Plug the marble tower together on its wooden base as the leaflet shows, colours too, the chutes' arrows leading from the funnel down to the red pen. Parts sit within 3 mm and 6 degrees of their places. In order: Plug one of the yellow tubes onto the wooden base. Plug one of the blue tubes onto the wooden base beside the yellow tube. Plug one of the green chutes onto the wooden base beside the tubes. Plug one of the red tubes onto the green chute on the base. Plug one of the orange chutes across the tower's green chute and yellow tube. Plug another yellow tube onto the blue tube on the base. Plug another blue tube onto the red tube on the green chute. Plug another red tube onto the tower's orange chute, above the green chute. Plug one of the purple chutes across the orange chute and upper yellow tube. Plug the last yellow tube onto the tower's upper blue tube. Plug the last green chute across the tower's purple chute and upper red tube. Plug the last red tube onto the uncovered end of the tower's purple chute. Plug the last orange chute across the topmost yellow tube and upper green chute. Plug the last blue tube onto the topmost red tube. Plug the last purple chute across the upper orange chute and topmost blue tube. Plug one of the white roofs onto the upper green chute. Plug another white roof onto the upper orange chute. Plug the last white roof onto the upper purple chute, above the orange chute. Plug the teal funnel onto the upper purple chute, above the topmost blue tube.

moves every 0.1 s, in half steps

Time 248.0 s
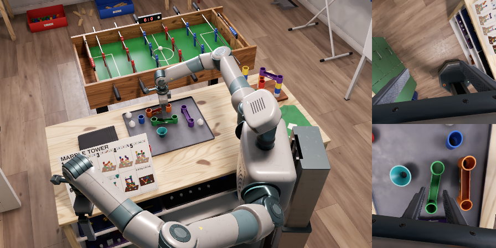C546 R459887637500600500485500599043e540791639 L419783409500600500502500600128e487731358

R502526499
R504550498
R502562499e470510493
R504560498
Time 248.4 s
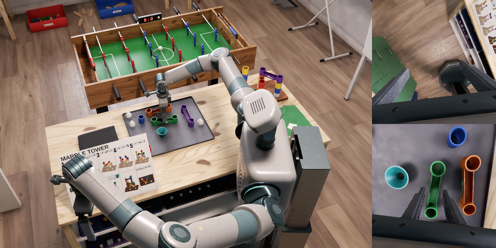C546 R459895637500600500485501599043e538792638 L419783409500600500502500600128e487731358

R502546499
R501528497
R504514498501500502460
R502504499501500502460
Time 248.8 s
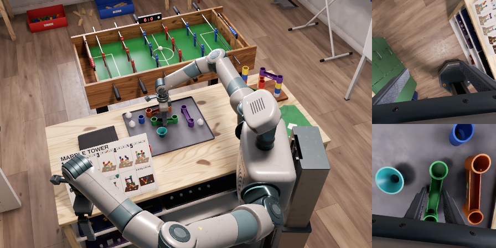C546 R459901637500600500485500599025e535793637 L419783409500600500502500600128e487731359

R502500499500500500475
hold
R502496499
R502482499
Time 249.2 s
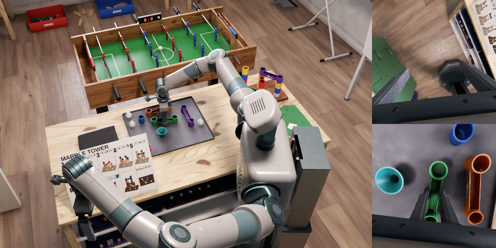C546 R459901637500600500485500599024e535793637 L419783409500600500502500600128e487731359

R502460499
R501424497
R506396499
R527386505
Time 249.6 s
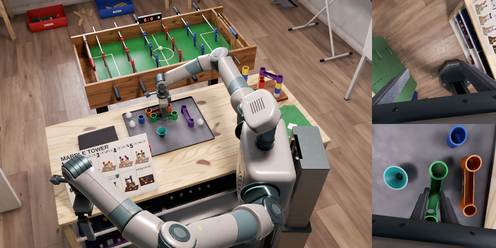C546 R459891637500600500485500599024e539791638 L419783409500600500502500600128e487731358

R554392516
R594410530500496500500
R625424542
R649438550499494498500
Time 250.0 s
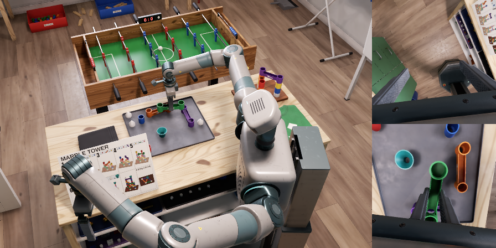C546 R472875641499600500484500599024e557790641 L419783409500600500502500600128e487731359

R659448552499494498500e654516496
R661454553501494497500e654520487
R661456553501494497500e651526477
R660456554501494497500
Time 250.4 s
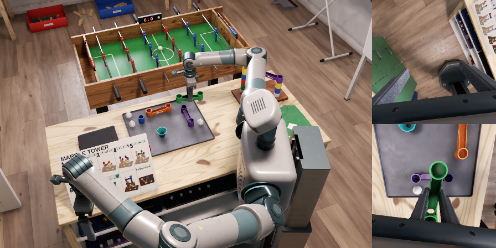C546 R500866649499600500480499598024e585793638 L419783409500600500502500600128e486731359

R661456553499494498500
R662454555499494498500e626512457
R662454555499494498500e623506451
R660454554499494498500e609508449
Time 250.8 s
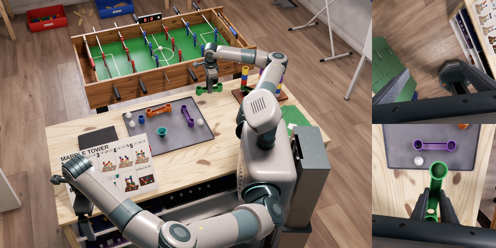C546 R527859658499600500477500597024e608795630 L419783409500600500502500600128e486730359

R660456554501494497500e604500445
R660454554501494497500e594492446
R661458553e587466446
R661458553500494500500e582456445
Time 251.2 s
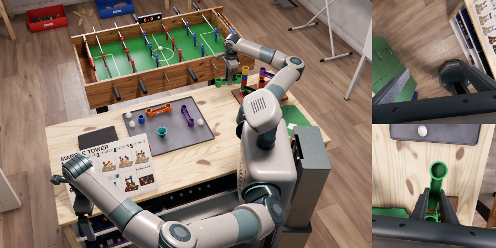C546 R555852667500600500473500596024e625794620 L419783409500600500502500600128e486731359

R661458553500494500500e572454447
R662466555502494499500e562468450
R662480555502494499500e551484455
R663494556502494499500e542494462
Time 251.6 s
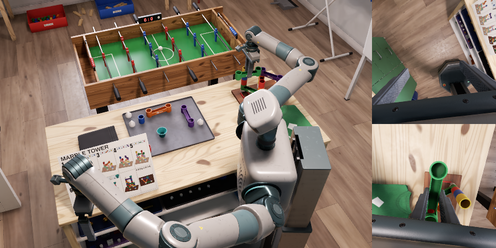C546 R583846675499600500470500595024e637788610 L419783409500600500502500600128e486731359

R660506555502494499500e533498468
R654524552e523508478
R638538546501496497500e515516481
R598546532
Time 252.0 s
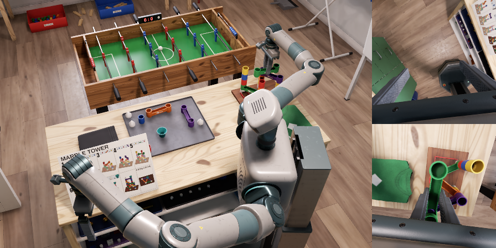C546 R609849684499600500467500594024e641789605 L419783409500600500502500600128e486731359

R558546519
R523530507
hold
hold
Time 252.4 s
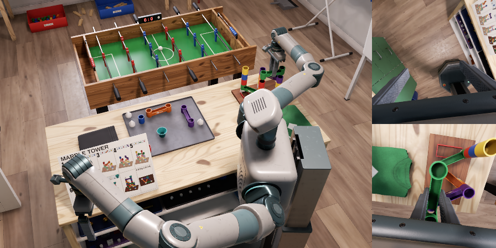C546 R617855686500600500466500594024e642791605 L419783409500600500502500600128e486731359

hold
hold
R502512499501498502500
R501526502
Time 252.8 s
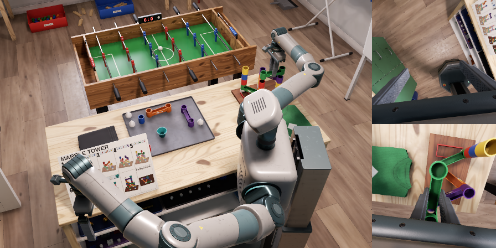C546 R617856686500600500466500594024e642792605 L419783409500600500502500600128e486731359

R503534501
R502530499
R501522497
R501516497
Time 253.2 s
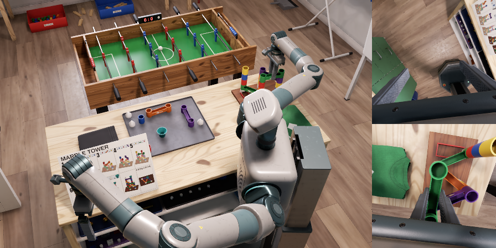C546 R617862686500600500465500594024e642794605 L419783409500600500502500600128e486731359

R502510499
hold
hold
hold
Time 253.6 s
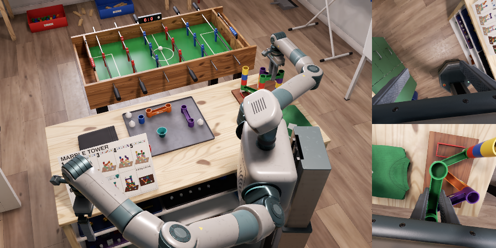C546 R617862686500600500465500594024e641795605 L419783409500600500502500600128e486731359

hold
hold
R502502499500500500519
R502500499
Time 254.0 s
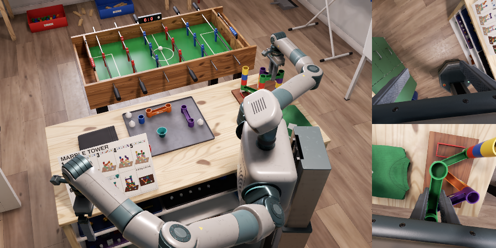C546 R617863686500600500466500594039e641795605 L419783409500600500502500600128e486731359

hold
R502490499
R503480496
R503464496e503490496
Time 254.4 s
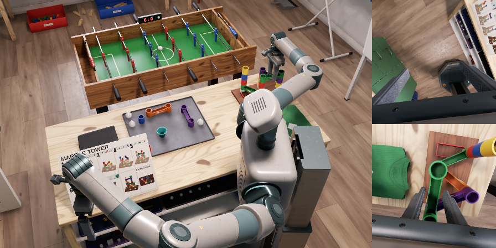C546 R617862687500600500465500594043e641794605 L419783409500600500502500600128e486731359

R501436497e503476496
R497414495501502502500
R479412484500506500500
R456430468500512500500
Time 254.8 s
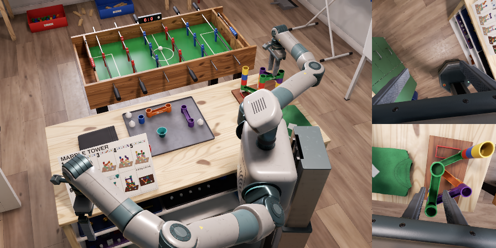C546 R616850686500600500467500594043e642789605 L419783409500600500502500600128e486731359

R418462446500522500500e506490495
R389490427498530501500
R369512415498534501500
R363524411498536501500e491520509
